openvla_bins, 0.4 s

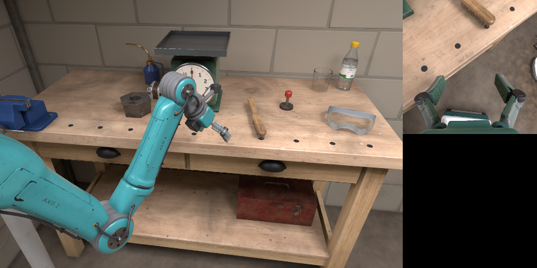R 43 -1 903, 44 50 75, 72 30 -63, 96. Camera 572, -1 -83 -55

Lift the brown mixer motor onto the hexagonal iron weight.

70 90 161 144 120 116 186
